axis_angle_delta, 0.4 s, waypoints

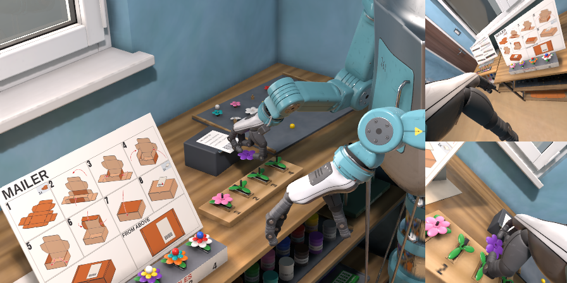R 408 -204 95, -1 -1 -100, 66 -75 0, 21, tips 16 21 106, 17 71 108, 6 44 67. L 409 387 293, 0 1 -100, -99 12 0, 96, tips 15 12 123, 21 -106 124, 4 -106 125. Base. Camera 654 1257 971, -9 -87 -49, -99 13 -4

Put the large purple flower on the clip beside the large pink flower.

right position: 1.2 2.9 -3.2; rotation: 0.29 -0.13 0.95 1.9; gripper: 1.7; thumb: 0.0 0.2 -0.1; index: 0.0 -0.3 -0.1; middle: 0.0 0.0 -0.2
left position: 0.1 0.0 0.0; rotation: -0.94 -0.34 -0.09 0.5
base: 0.0 0.0 0.0
